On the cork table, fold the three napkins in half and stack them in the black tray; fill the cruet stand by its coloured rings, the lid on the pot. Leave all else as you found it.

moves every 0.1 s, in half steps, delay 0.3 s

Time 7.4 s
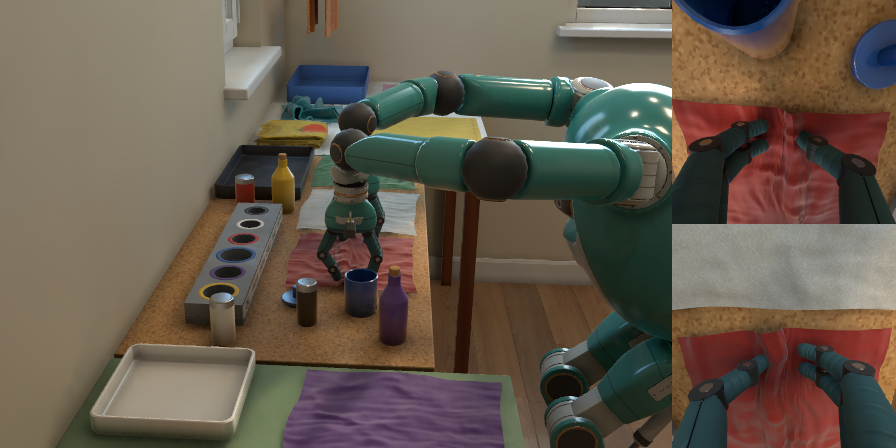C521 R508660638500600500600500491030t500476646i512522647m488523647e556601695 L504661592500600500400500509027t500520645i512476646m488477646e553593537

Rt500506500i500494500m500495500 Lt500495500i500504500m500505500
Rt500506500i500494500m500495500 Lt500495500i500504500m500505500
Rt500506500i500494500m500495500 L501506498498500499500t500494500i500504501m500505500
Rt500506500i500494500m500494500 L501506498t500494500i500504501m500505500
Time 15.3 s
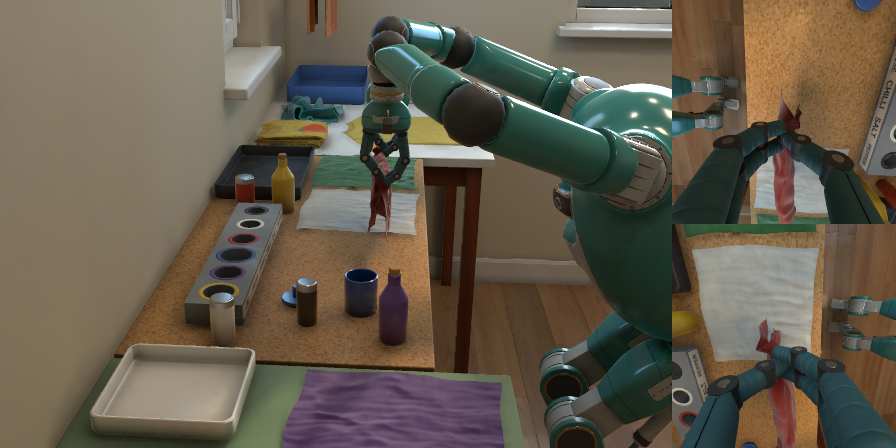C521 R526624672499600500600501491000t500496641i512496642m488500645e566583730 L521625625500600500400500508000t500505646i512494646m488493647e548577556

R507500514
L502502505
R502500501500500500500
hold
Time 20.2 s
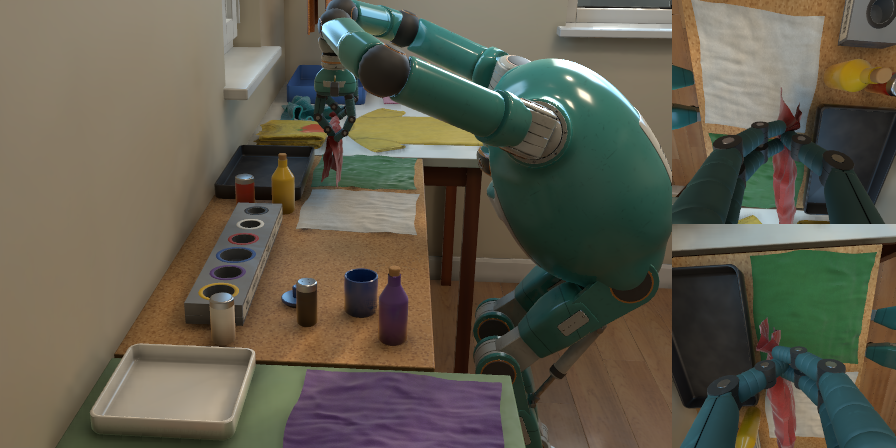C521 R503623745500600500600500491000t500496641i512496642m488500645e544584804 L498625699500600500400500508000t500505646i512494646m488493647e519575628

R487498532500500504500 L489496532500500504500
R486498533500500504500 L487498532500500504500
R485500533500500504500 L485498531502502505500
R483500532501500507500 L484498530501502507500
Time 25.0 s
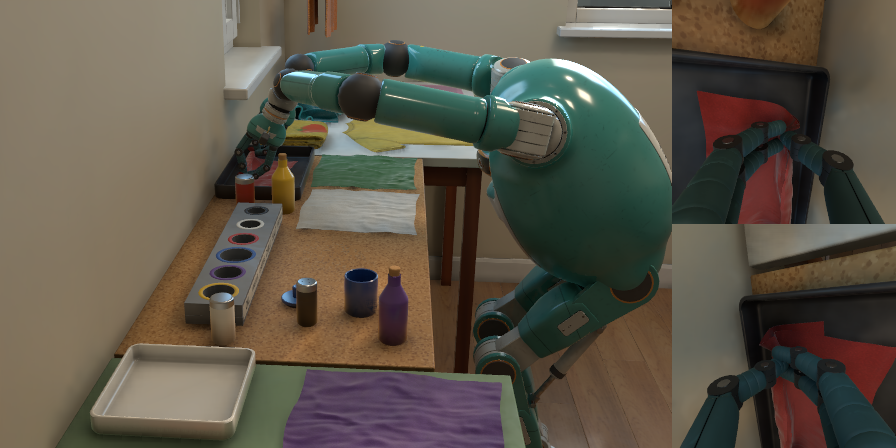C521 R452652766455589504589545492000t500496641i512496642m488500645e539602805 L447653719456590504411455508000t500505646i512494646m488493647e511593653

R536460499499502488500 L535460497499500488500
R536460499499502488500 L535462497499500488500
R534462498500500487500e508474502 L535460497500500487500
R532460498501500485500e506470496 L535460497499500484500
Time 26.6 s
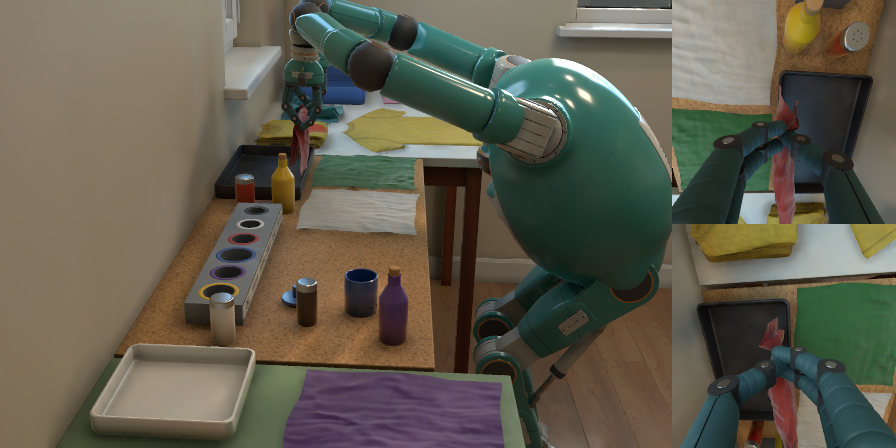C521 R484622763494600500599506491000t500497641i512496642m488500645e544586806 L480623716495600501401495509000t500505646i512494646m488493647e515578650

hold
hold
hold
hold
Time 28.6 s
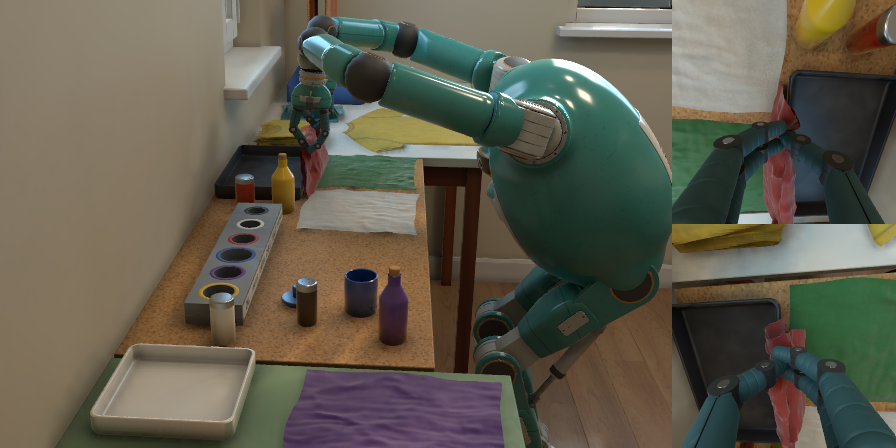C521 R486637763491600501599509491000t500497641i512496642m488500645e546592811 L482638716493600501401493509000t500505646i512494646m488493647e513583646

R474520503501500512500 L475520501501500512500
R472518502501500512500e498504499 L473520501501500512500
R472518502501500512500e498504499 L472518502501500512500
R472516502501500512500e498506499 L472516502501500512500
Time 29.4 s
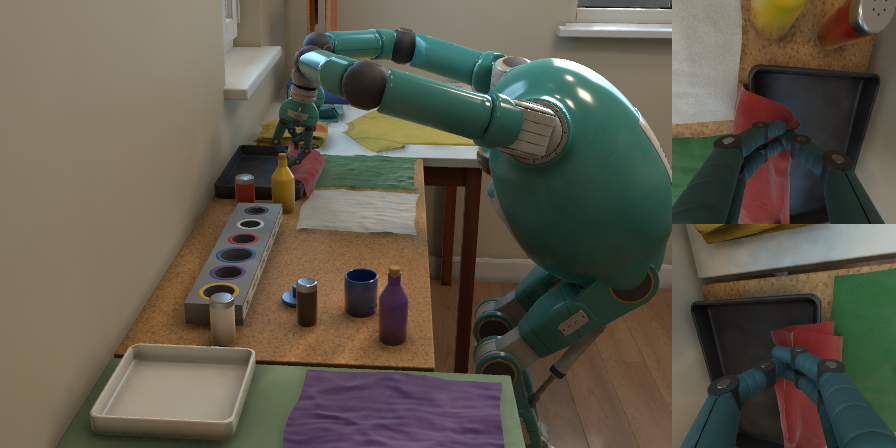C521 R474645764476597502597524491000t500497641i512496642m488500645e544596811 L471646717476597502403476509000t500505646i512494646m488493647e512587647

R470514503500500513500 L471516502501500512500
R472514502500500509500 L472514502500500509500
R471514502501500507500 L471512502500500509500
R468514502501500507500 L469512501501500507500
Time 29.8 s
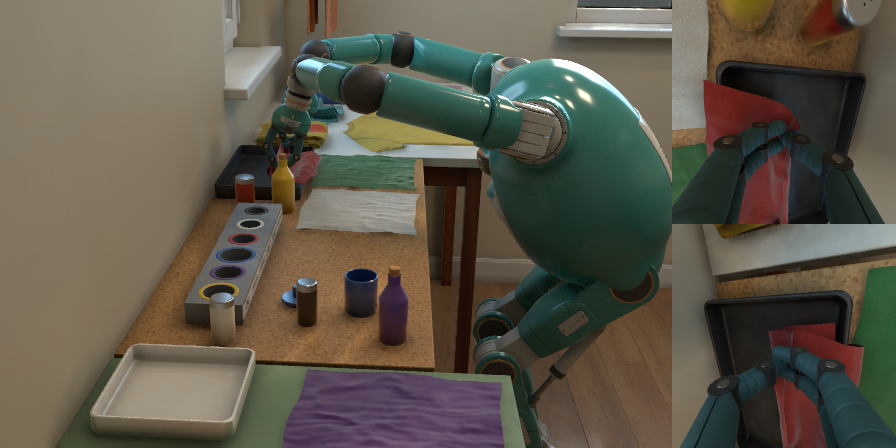C521 R468648764467594503594533492000t500497641i512496642m488500645e544598810 L464649718468595503406468508000t500505646i512494646m488493647e512589647

R470512503501500507500 L469514501501500507500
R471512502499500506500 L470512503499500506500
R470512503499500506500 L470512503499500506500
R470512503501500507500 L470510503501500507500
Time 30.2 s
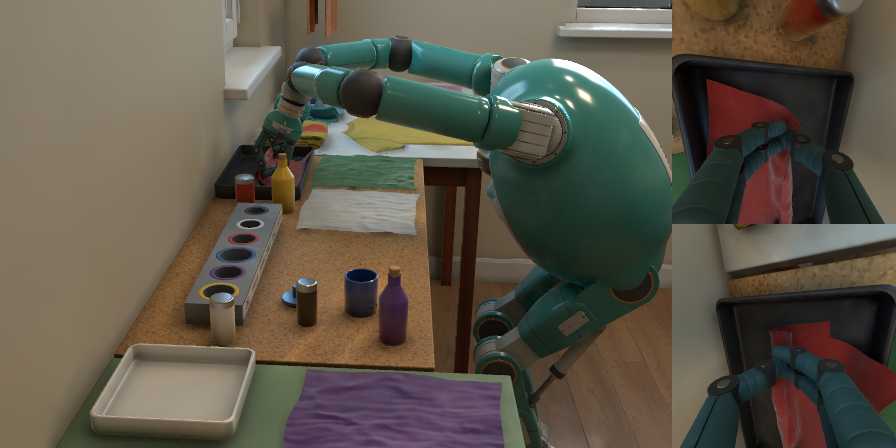C521 R461651765462592504592539492000t500497641i512496642m488500645e542601809 L457652718462592503408462508000t500505646i512494646m488493647e511591649

R471510502501500507500 L471510502501500507500
R472508502501500507500 L471510500501500507500
R474508503 L475510501
R479506501500500504500 L479506501500500504500
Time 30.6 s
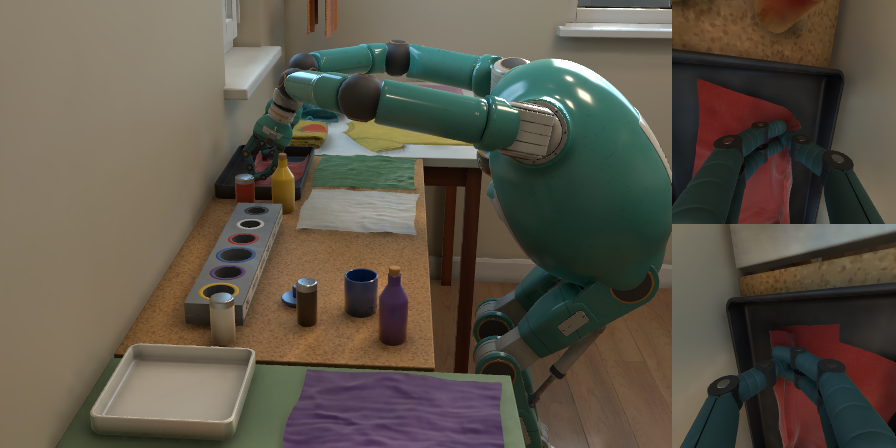C521 R454654765457590504590543492000t500497641i512496642m488500645e540603806 L450655719458591504410458508000t500505646i512494646m488493647e511594652

R486504502 L486502502
L493502501
hold
hold
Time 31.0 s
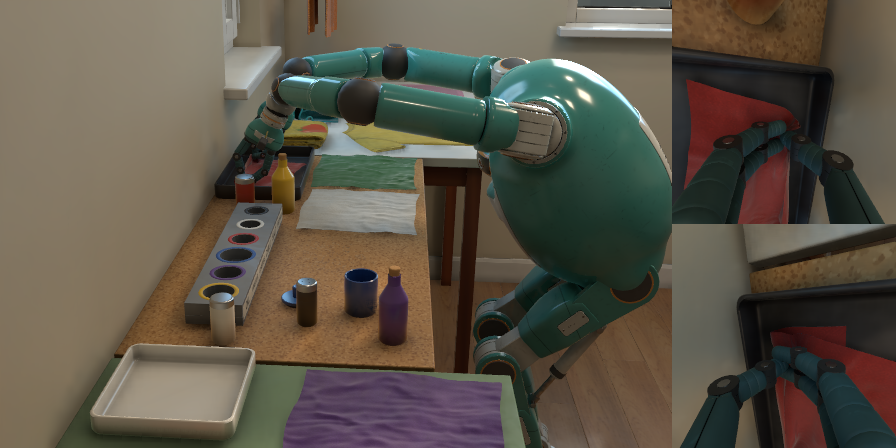C521 R449655766454589504588546492000t500497641i512496642m488500645e539605803 L445657719454589504411454508000t500505646i512494646m488493647e510596654

hold
R499502502 L499500502
R497502505 L498500504
R498504510 L498502508
R497504512 L497502512
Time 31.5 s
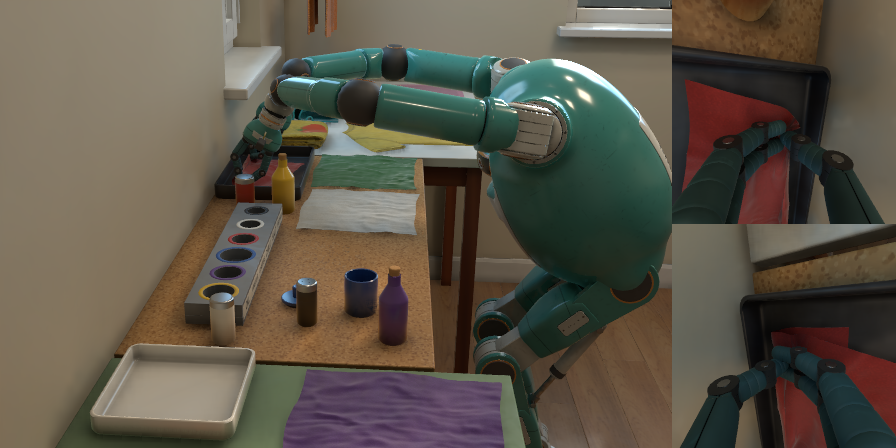C521 R448655766453588504588547492000t500497641i512496642m488500645e538605803 L444657719454589504412454508000t500505646i512494646m488493647e510596654

R496504514500502500500 L496504514
R497504512 L497504512501498503500
R498504510 L498502508
R498502508 L499500506500500500500
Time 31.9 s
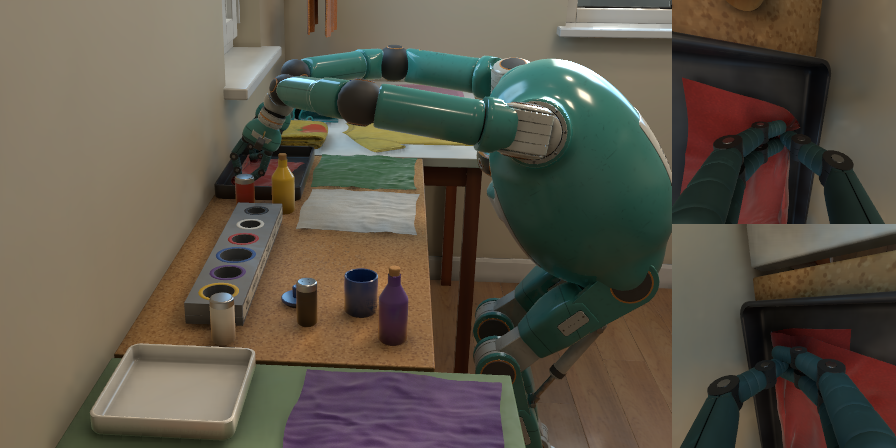C521 R447656768453588504588547492000t500497641i512496642m488500645e539606804 L443657722454589504412454508000t500505646i512494646m488493647e510597656

L498500504
hold
hold
hold
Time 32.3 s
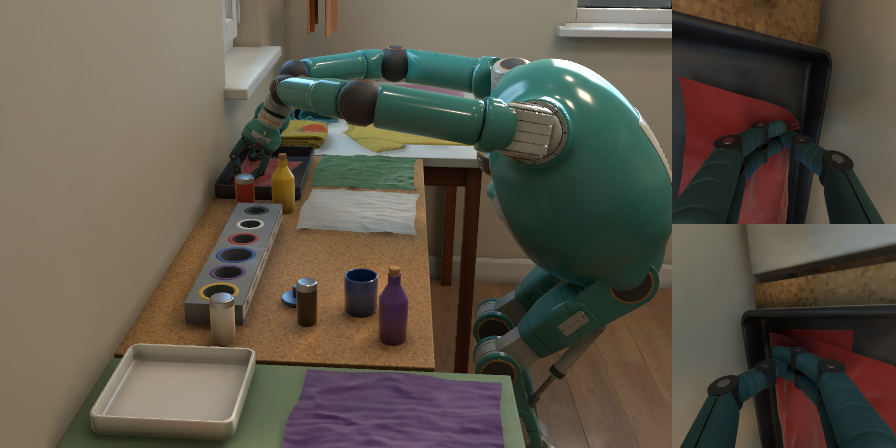C521 R447657770453588504588547492000t500497641i512496642m488500645e539606804 L443658723453588504412453507000t500505646i512494646m488493647e510597658

Rt500513492i500491494m500485491 Lt500475484i500517491m500521489
Rt500501499i500505500m500499497 Lt500491493i500504497m500507495
Rt500486504i500520504m500516501 Lt500511499i500489500m500491499
Rt500480505i500525504m500521502 Lt500518500i500484501m500485500
Rm500521503 Lt500520501i500483502m500483501
Lt500512501i500490501m500490501
Lt500504500i500496500m500496500
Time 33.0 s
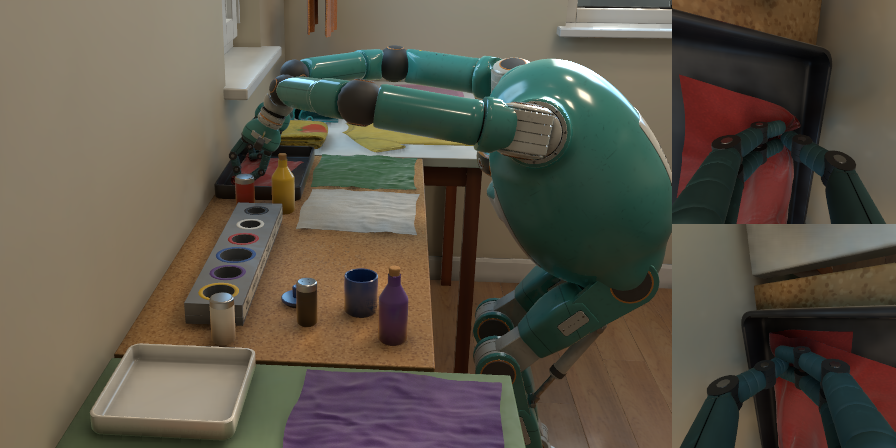C521 R447657770453588504588547492000t500495641i512500643m488502644e539606804 L443658723453588504412453507000t500506644i512492645m488492646e510598659

Rt500499500i500504500m500504500
Ri500504501m500504500 Lt500499500
Ri500504501 Lm500498500
Ri500504501m500504501 Li500498501
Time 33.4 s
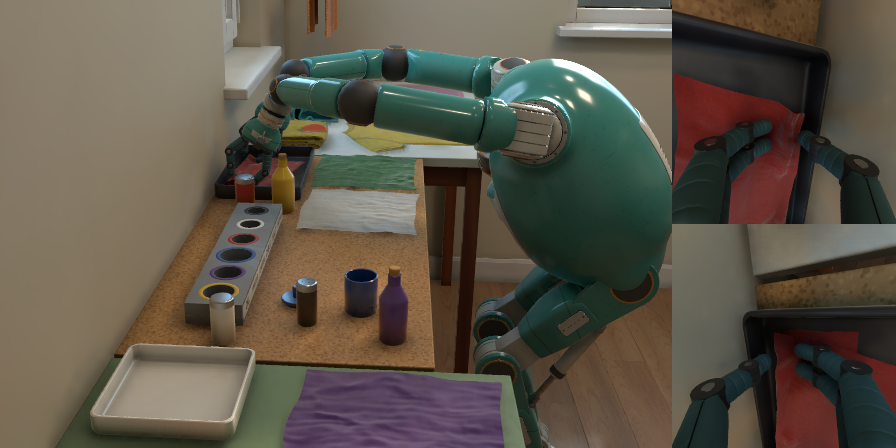C521 R447656770453588504588547492026t500477646i512520646m488520646e539606804 L443657723453588504412453507028t500524645i512479646m488479646e510597659

Ri500505501m500504501 Li500497501
hold
Lm500498501
hold
Ri500504502
Ri500505502m500503502
Li500496501m500497501
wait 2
R504502500501500498500 L503496499499500497500
R507496499500500496500e499486497 L505490498500500496500
R510486498500500491500m500503500e497482492 L507482499500500491500
R514478498499500488500i500502500m500501500 L509476495499500488500i500501500m500501500
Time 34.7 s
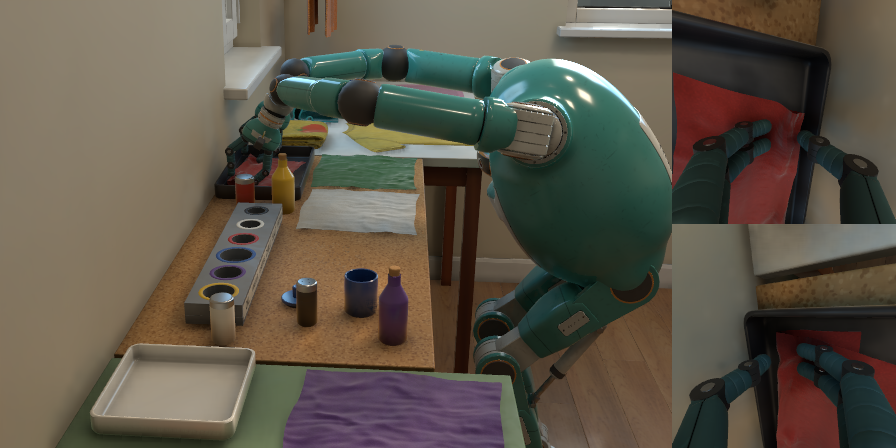C521 R447656770453588504588547492028t500477646i512522647m488522647e539606804 L443657723453588504412453508028t500523646i512478646m488478647e510597659

R521476497499498484500i500498499m500499499 L514474493499500484500i500502499m500502499
R526476497498498481500i500497499m500498499 L518474491499500479500
R528478491500500478500i500497499 L519478489500502478500i500502500
R528482491500500478500 L519482487500500478500i500501500
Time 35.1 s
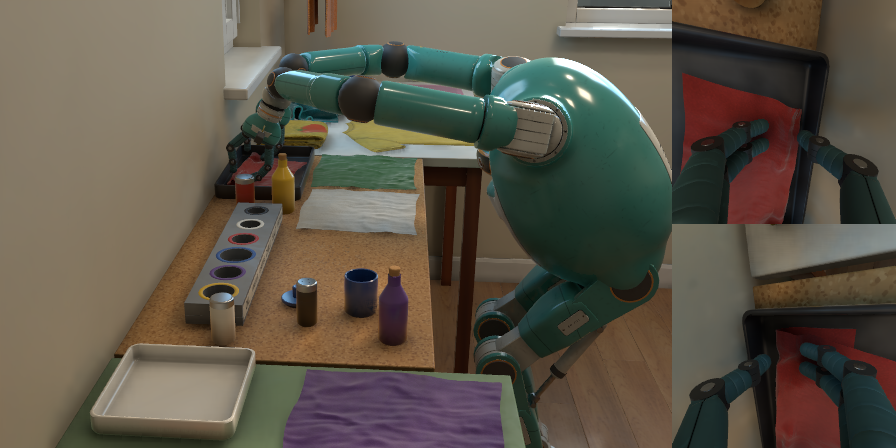C521 R449653770459591504591542492031t500477645i512526648m488524647e539603803 L445654723459591503409459508030t500523646i512475647m488476647e511596659

R529484490498500477500m500499500 L520484485498500477500
R532486493498500477500 L520486485497500479500
R533488491500500478500 L520490485497500479500
R531492490499500479500 L521492483499500479500
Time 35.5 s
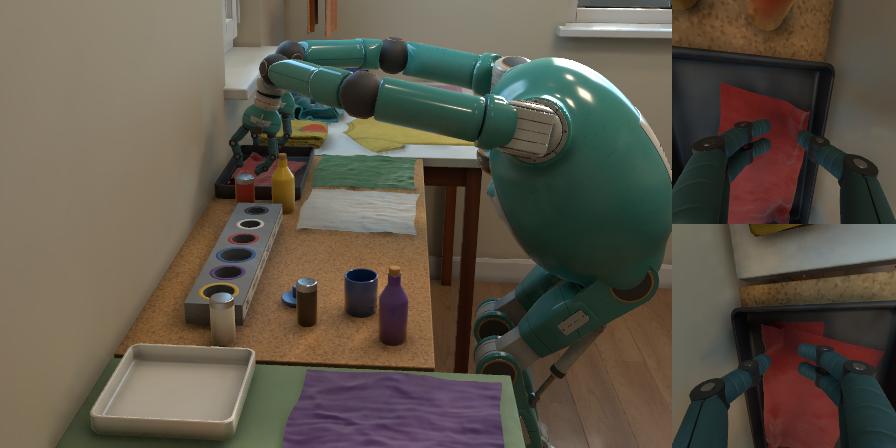C521 R456649768473596503596527492029t500477645i512523647m488523647e537600800 L449649720474596503404474508028t500523646i512478647m488478646e511594661

R528494491498500481500 L519494483498500481500
R526496492499502484500 L515496483499500484500
R521498492500500487500 L511498490500500487500
R516500494500500491500 L508500493500500491500
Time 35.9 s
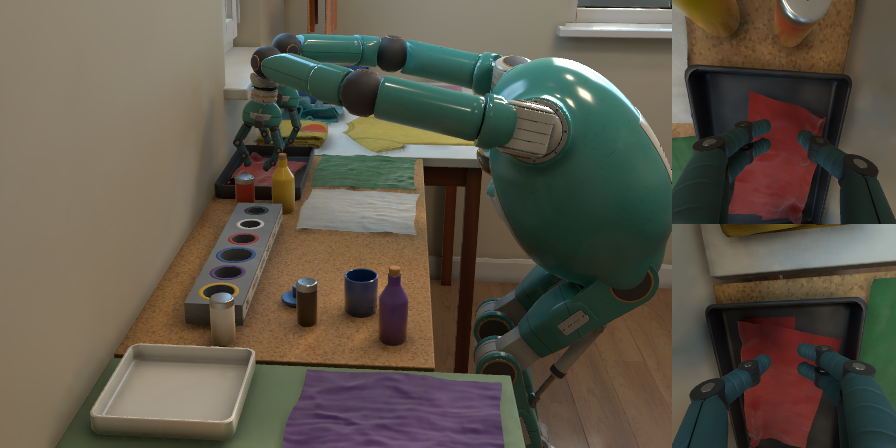C521 R463646766489599501599511492028t500477645i512522647m488522647e536598797 L454647717490599501401490509028t500523646i512478647m488478646e512593663

R508500497500500496500 L506500496
L501500498498500499500
hold
hold
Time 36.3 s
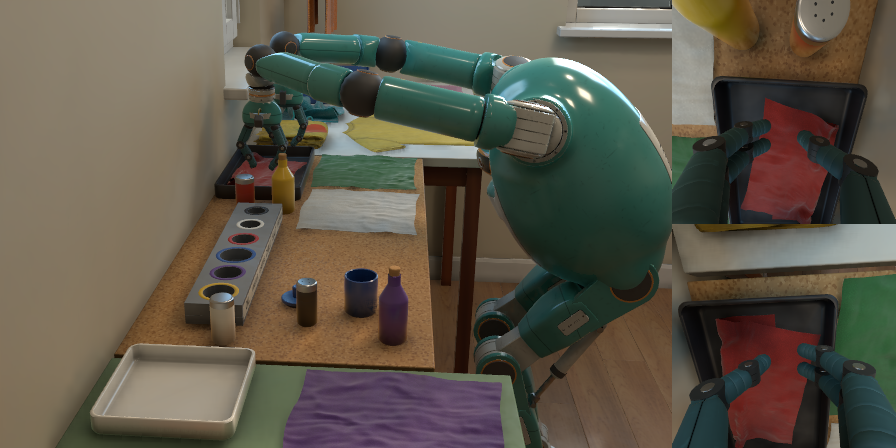C521 R468646764499600500600501491028t500477645i512522647m488522647e535598795 L457646714500600501400499509028t500523646i512478647m488478646e512594663

R500500500500506500500
R502500501500514500500
R503500499500522500500 L502500501500502500500
R503500499500526500500 L503500499
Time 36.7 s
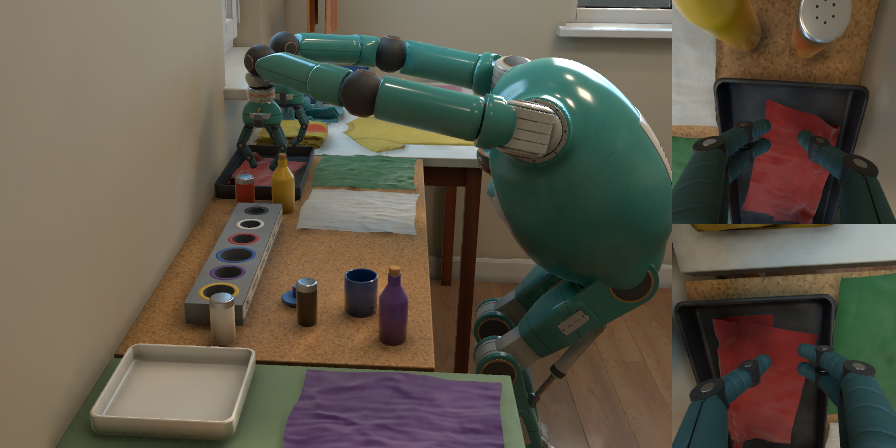C521 R468646764500600500600500491028t500477645i512522647m488522647e535598795 L457646714500600500400500509028t500523646i512478647m488478646e512594664

R504502497500530500500 L501500498500502500500
R505502498500534500500 L499502497500504500500
R505500498500536500500e501490503
R505500498500536500500 L501502498500502500500
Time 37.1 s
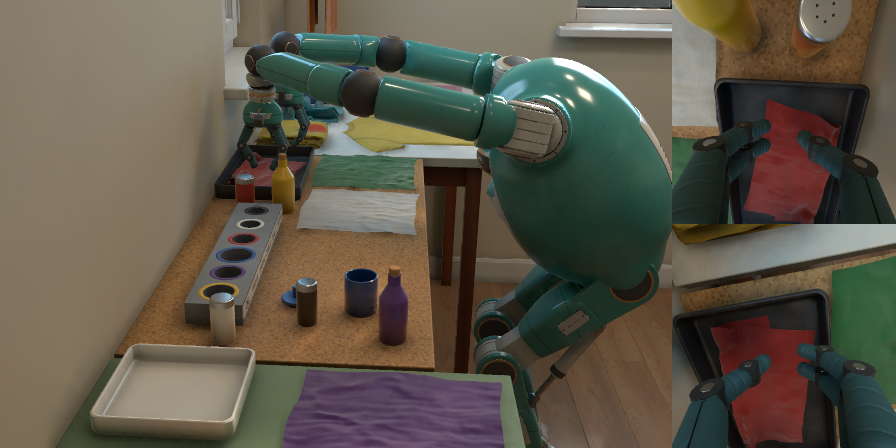C521 R469646764500600500597500477028t500477645i512522647m488522647e535598796 L457646714500600500400500510028t500523646i512478647m488478646e512594663

R504500497500536500500 L501502498500504500500
R504502497500536500500
R504502497500536500500 L500502500500502500500
R505502498500536500500 L501502498500502500500
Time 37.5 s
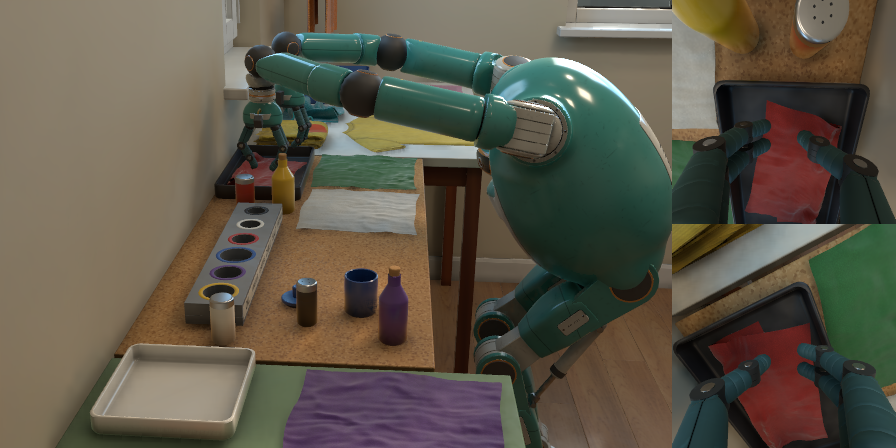C521 R470646764500600500588500452028t500477645i512522647m488522647e536597796 L457647714500600500401500512028t500523646i512478647m488478646e512594663

R505502498500536500500 L501502498500504500500
R505502498500536500500
R504502497500534500500 L500502500500502500500
R504502497500536500500 L501504498500504500500
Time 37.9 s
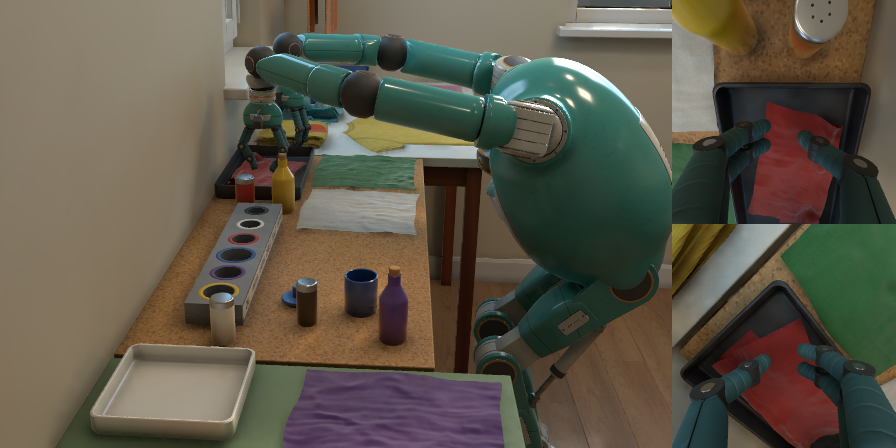C521 R471646763500600500571500430028t500477645i512522647m488522647e536598797 L457647713500600500401500514028t500523646i512478647m488478646e511594662

R504502497500536500500e503494504 L499504497
R505502498500536500500 L499504497500504500500
R505502498500536500500
R504502497500536500500 L500502500500502500500
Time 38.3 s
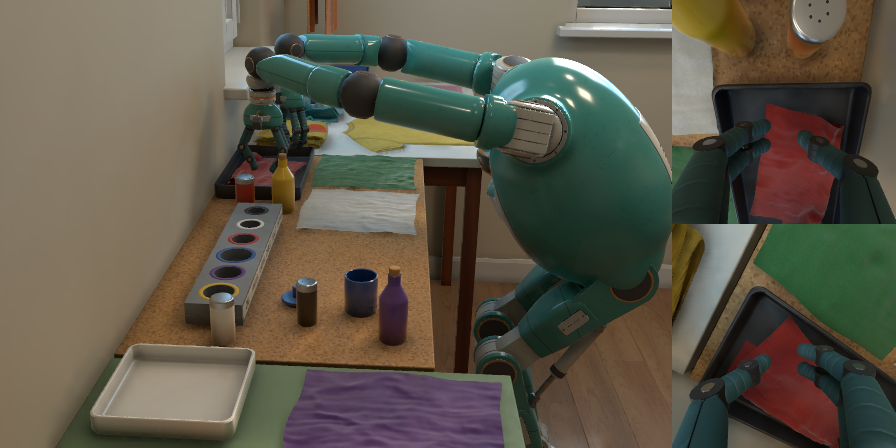C521 R472647763500600500550500413028t500477645i512522647m488522647e536598798 L457648713500600500401500517028t500523646i512478647m488478646e511594662

R504506497500534500500 L501506498500502500500
R504506497500534500500 L501508498500504500500
R504504500500536500500
R505504498500536500500 L500504500500504500500
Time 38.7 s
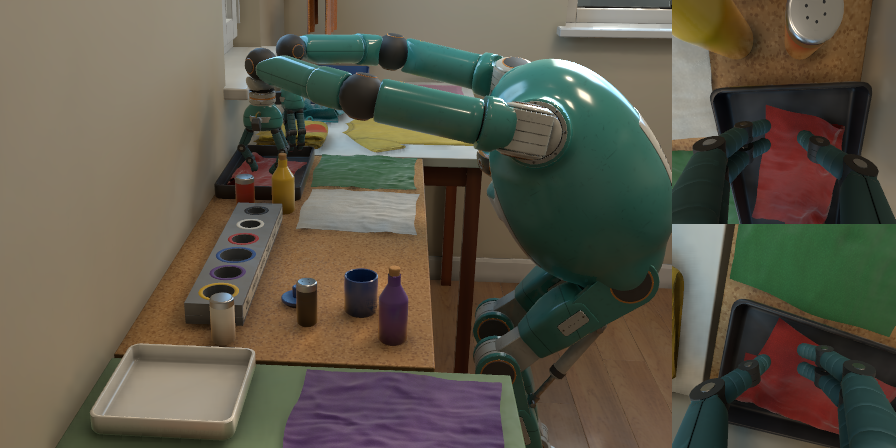C521 R473647762500600500524500403028t500477645i512522647m488522647e537598798 L457648713500600500402500519028t500523646i512478647m488478646e511595661

R504504497500536500500 L499506497
R504506497500534500500e503496504 L499510497500502500500
R504516497500528500500 L499516497500504500500
R505526498500520500500 L501524498500504500500
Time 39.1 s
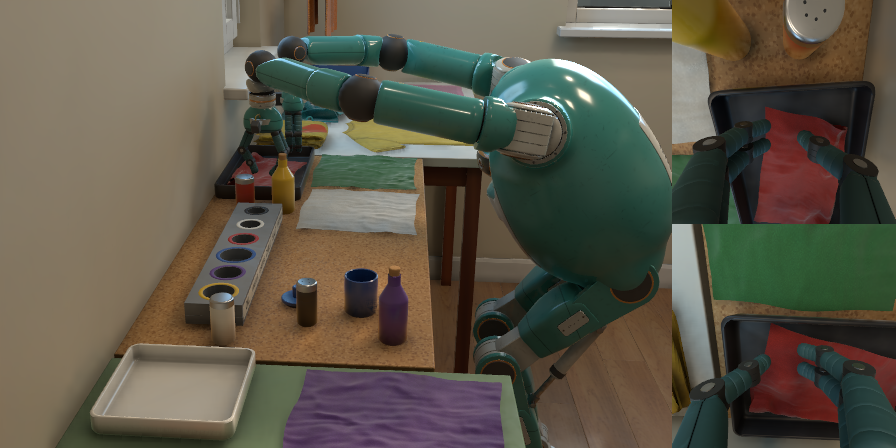C521 R474648762500600500498500400028t500477645i512522647m488522647e537598799 L457649713500600500402500522028t500523646i512478647m488478646e511596661

R505528498500514500500 L501528498500504500500
R503524499500510500500 L499526497
R503520499500506500500 L498518499500502500500
R501514498500504500500 L500512500500502500500
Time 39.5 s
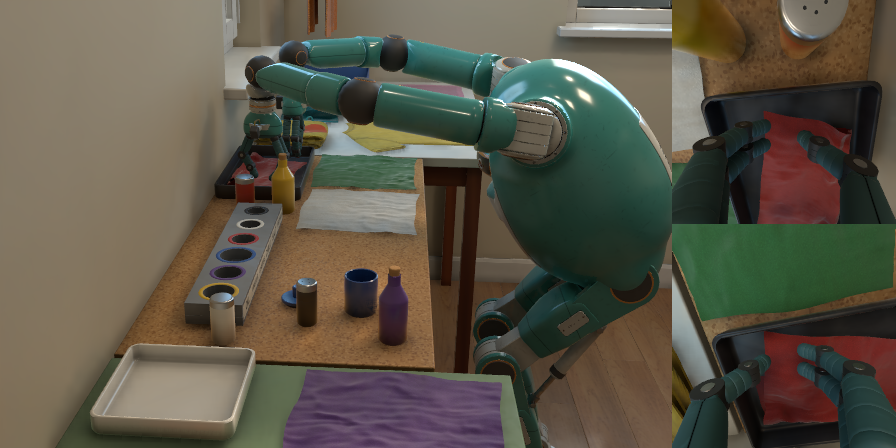C521 R474652761500600500476500403028t500477645i512522647m488522647e537599800 L457653712500600500403500524028t500523646i512478647m488478646e511597660

R500508500
hold
hold
hold
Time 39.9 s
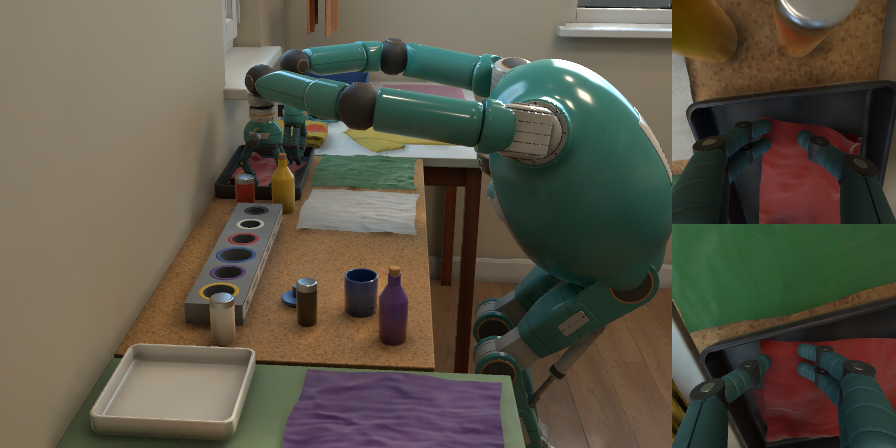C521 R475656761500600500471500404028t500477645i512522647m488522647e537601801 L457657712500600500403500526028t500523646i512478647m488478646e510600659

L500502500
R500504500 L500504500
R500506500 L500506500
R500506500 L500506500
R500506500 L500506500
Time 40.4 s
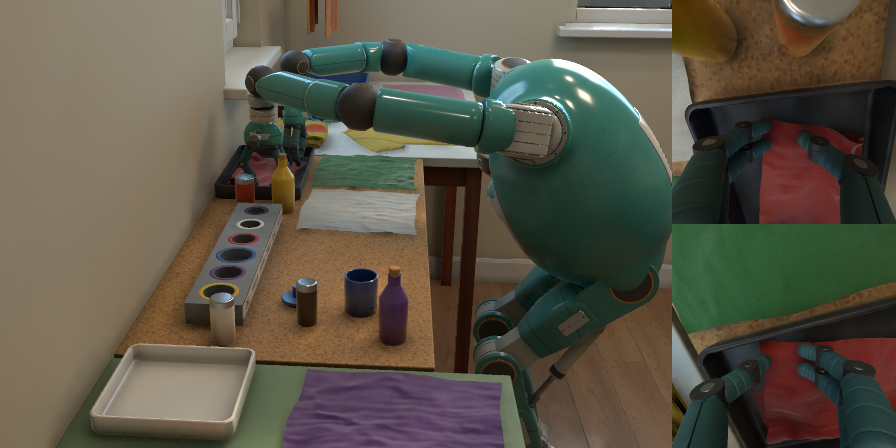C521 R475657761500600500471500404028t500477645i512522647m488522647e537601801 L457658712500600500403500526028t500523646i512478647m488478646e510600659

R500506500 L500506500
R500506500 L500506500
R500506500 L500506500
R500506500 L500506500
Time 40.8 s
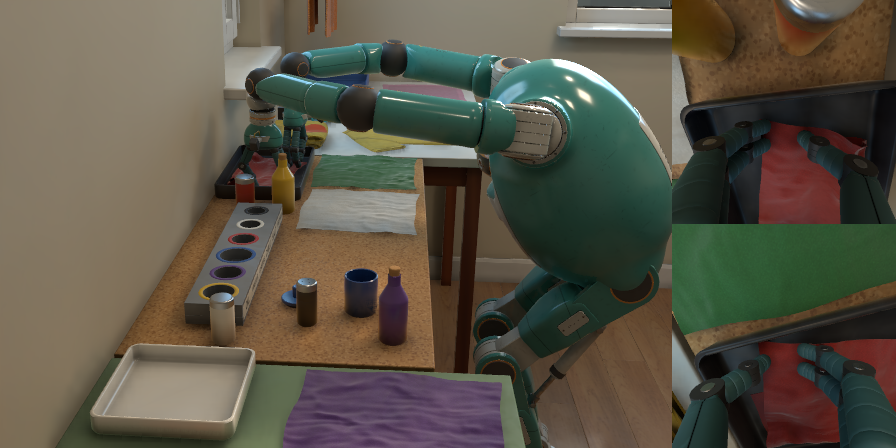C521 R475658761500600500471500404028t500477645i512522647m488522647e537602801 L457659712500600500403500526028t500523646i512478647m488478646e510600659

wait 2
Rt500505500i500496500m500496500 Lt500495500i500504501m500504501
R500506500
R500508500t500505500i500496500m500496500 Lt500495500i500504500m500504500
Rt500505500i500496500m500496500 L497508501t500495500i500505500m500505500
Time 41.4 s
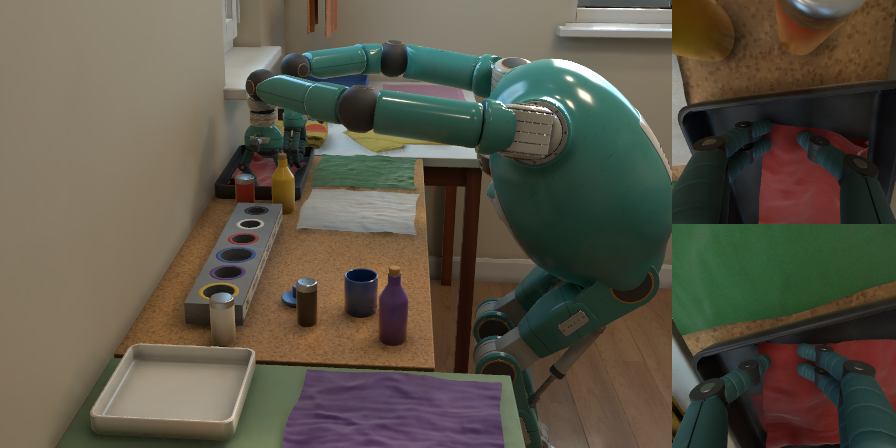C521 R475658761500600500471500404028t500477645i512522646m488522646e537602801 L458660712500600500403500526027t500523646i512478646m488479646e510601659

Rt500505500i500495500m500496500 Lt500495500i500505500m500505500
Rt500505500m500496500 Lt500495500i500505500
R501508503t500504500i500495500m500495500 Lt500495500i500505500m500505500
Rt500504500i500495500m500495500 Lt500495500i500505500m500505500
